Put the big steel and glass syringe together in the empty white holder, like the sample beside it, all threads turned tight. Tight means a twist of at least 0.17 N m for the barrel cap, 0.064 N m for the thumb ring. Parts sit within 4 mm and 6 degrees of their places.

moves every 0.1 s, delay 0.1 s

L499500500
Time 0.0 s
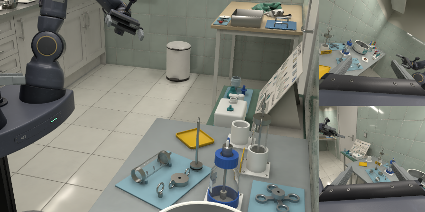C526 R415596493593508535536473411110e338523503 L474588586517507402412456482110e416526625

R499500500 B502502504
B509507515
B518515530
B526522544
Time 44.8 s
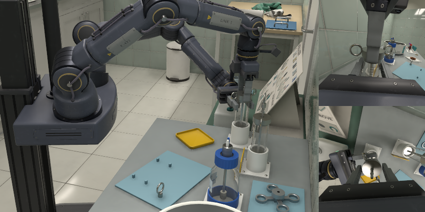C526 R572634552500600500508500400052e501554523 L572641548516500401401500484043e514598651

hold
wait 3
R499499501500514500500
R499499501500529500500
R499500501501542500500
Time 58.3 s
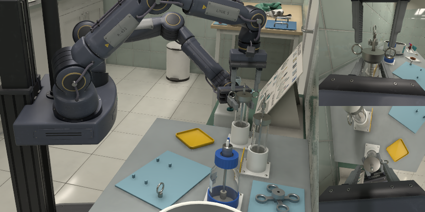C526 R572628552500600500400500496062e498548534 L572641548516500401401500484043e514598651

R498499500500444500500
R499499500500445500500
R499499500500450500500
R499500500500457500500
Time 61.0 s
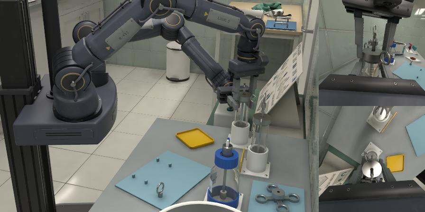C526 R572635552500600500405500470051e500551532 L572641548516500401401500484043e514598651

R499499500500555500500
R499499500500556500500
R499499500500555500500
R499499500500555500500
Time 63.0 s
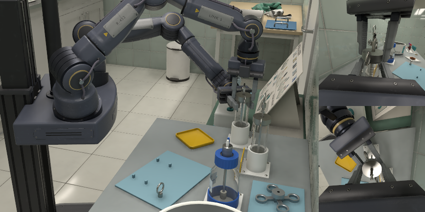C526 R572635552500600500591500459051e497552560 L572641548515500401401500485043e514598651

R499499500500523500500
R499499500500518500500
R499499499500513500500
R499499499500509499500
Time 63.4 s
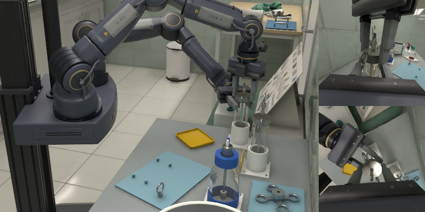C526 R572635553500600500576500435052e497553562 L572641548514500401401500486043e514598650

R499499500500506499500
R499499500500504500500
hold
hold
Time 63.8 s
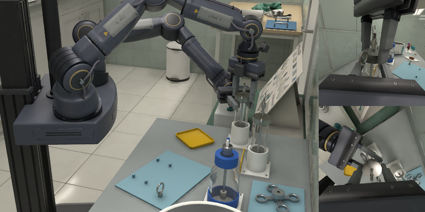C526 R572635553500600500572500431051e497553563 L572641548514500401401500486043e514598650

R499499500500502500511 L500499500500498500519
hold
hold
hold
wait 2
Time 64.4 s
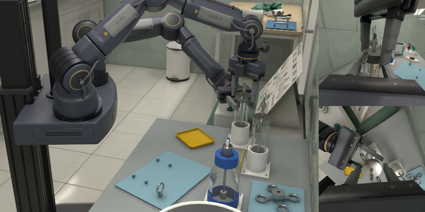C526 R572635552500600500571500430062e497553563 L572641548515500401401500485058e514598650

hold
R498494500 L498499502
R498486499500500500464 L498499504
R496475497 L498499507
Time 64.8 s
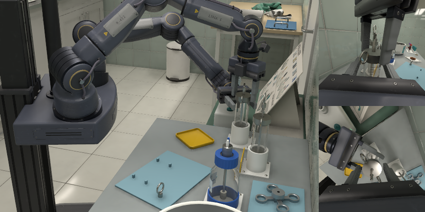C526 R572634553500600500571500429062e497553563 L572641548516500401401499484062e514598651

R493469492500499500500 L497499509
R484470482500498500500 L496499512
R475475472500497500500 L496499514
R468487464500497500500e479478488 L496500516
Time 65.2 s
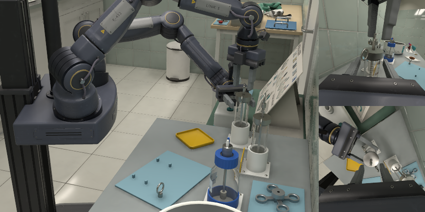C526 R569623549500600500572500430035e492547560 L571641552516500401401499484062e514597654

R464497458500497500500 L497499516500500499460
R462505456500496500500 L497499515500498500460
R462508457499496500500 L497497514500496500460
R462510458499497500500 L496495511500494500500
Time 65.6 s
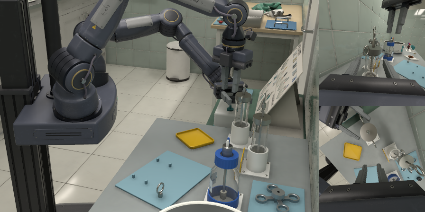C526 R554621532501600501575500434026e482537553 L571641558517500401401500483062e512596659

R463512458500497500500 L495493509500492500500e494494516
R463514457500497501500 L494492505500490500470e493497518
R462515456500496501500 L495489503500488500500e492499520
R463515458499496500500 L495489500500487500500
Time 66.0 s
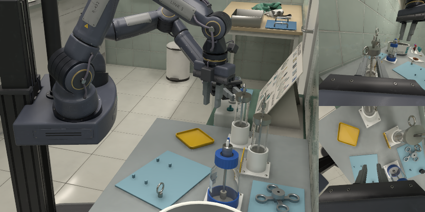C526 R539626514500600500578500438026e475531544 L569638562528500404404500472022e509594667

R464516459499497500500 L494488499500488499500
R464519459500497500500 L493489498500488500500
R464520458500497500500 L494488498500488500500
R465521460500497500500 L493488498500488500500
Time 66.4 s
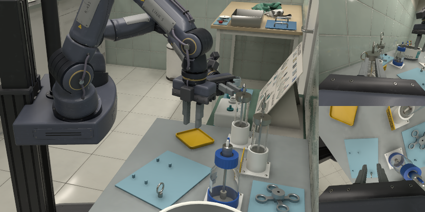C526 R523634497500600500581500442026e471529533 L567634562545500411411500455017e506599676

R465524461499496500500 L493488498500488499500
R468529464499496500500 L494489498500490499500
R471533467500497500500 L497492500500491500500
R479535476500498500500 L498496501500493500500
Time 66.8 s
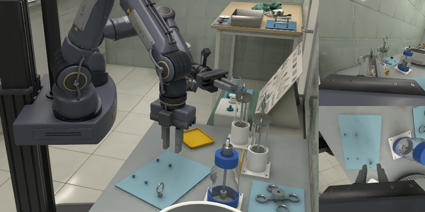C526 R509644481500600500584500446026e472530522 L564629561559500419419500441017e506595675

R486534485500498500500 L498497501500496500500
R492525493 L499498502500498500500
R497513498
R499505501499500500500
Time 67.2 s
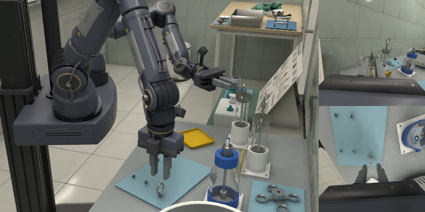C526 R503658473500600500586500449026e478536513 L564628561564500423423500436017e506591673

L499499500
hold
R499499500
hold
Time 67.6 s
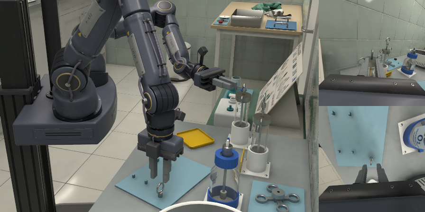C526 R503660473500600500586500449026e480537513 L564628561564500423423500436017e507591672

R500501501500503500500 L501499498
R500503503500507500500 L504499495
R500510504500510500500 L509499489e505505491
R499517504500510500500 L512499484e507507487
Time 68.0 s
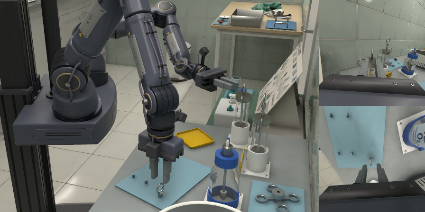C526 R503661474500600500582500443026e481538513 L566628560564500423423500436017e507591671

R499521503500507500500 L514499481
R499520502 L513499483
R499515501 L510499488
R499509500 L505499494
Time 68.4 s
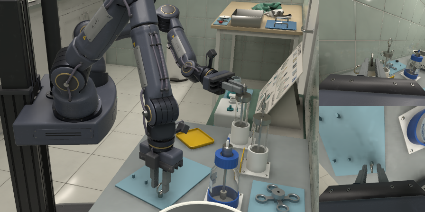C526 R503670474499600500577500437026e486543511 L572628552564500423423500436017e510593664

L502499498
hold
hold
R499499501500500500474 L499499501500500500483
hold
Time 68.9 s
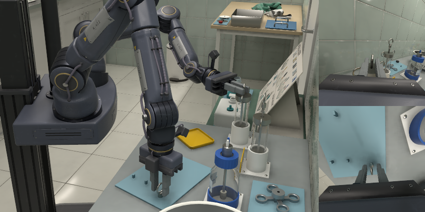C526 R503671474500600500577500437026e487544510 L573628551564500423423500436017e511594662

hold
hold
hold
hold
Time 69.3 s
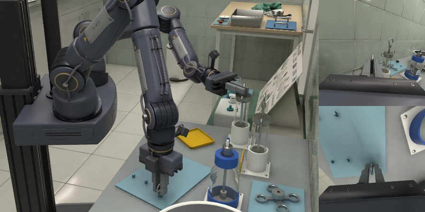C526 R503671474500600500577500437007e487544510 L573628551564500423423500436007e511594662

hold
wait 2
R499495500
R499489500
R500479501
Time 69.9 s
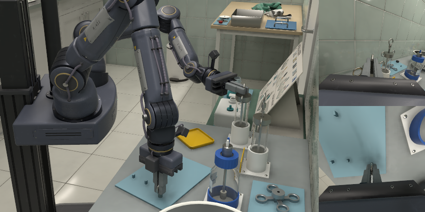C526 R503671474499600500577500437004e487544510 L573628551564500423423500436007e511594662

R500472501
R499473501
R498480500
R499489500
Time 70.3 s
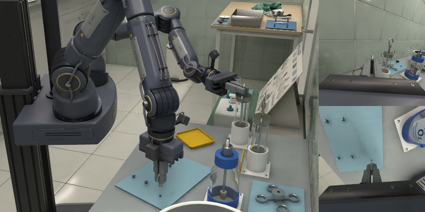C526 R503661474500600500577500437004e482538514 L573628551564500423423500436007e511594662

hold
hold
hold
hold
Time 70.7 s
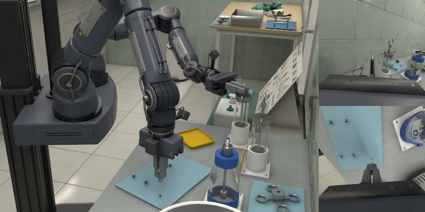C526 R503659474499600500577500437004e480537515 L573628551564500423423500436007e511594662

R503497505500497499500
R507493510500494499500
R513488517500489500500
R518484524500485500500
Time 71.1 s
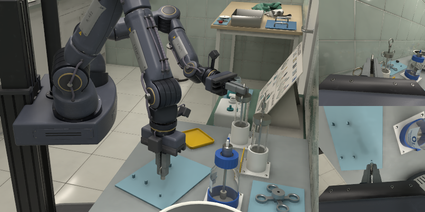C526 R505657477500600500581500441004e479536516 L573628551564500423423500436007e511594662

R522481527500482500500
R523480528500481500500
R523480528500481500500
R522479529500481500500
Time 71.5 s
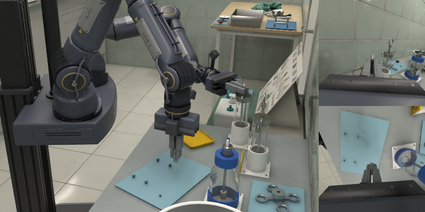C526 R515649488500600500594500465004e476533523 L573628551564500423423500436007e511594662

R523479528500481500500
R523479528501481500500
R523479528501480500500
R522479527500481500500
